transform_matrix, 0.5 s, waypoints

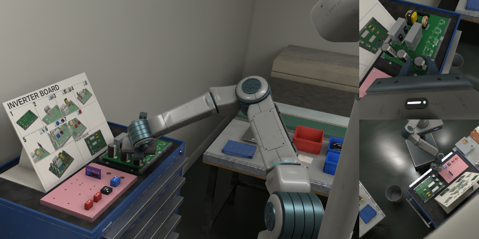R 694 -98 44, 54 -48 -69, -67 -75 0, 39. Camera -254 813 723, 60 -71 -38, -73 -67 9
matrix: 0.514 -0.665 0.542 0.694 -0.459 -0.747 -0.481 -0.098 0.725 -0.002 -0.689 0.044; gripper: 0.039

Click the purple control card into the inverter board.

matrix: 0.520 -0.659 0.544 0.694 -0.456 -0.752 -0.475 -0.096 0.723 -0.001 -0.691 0.071
